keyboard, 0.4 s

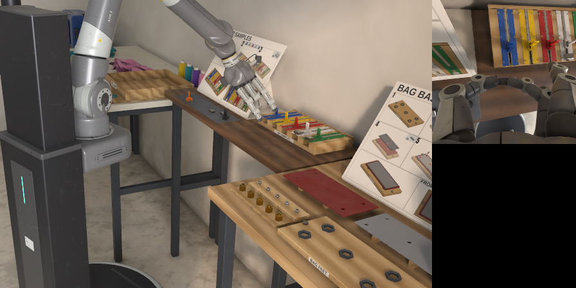R 157 485 1604, 49 87 6, 33 -12 -94, 16, tips 0 -23 158, 30 95 176, 0 17 160, -30 95 176. Camera 1406, 2 37 93, 100 -5 0

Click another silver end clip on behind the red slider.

> d66 f4 s83 q3 x15
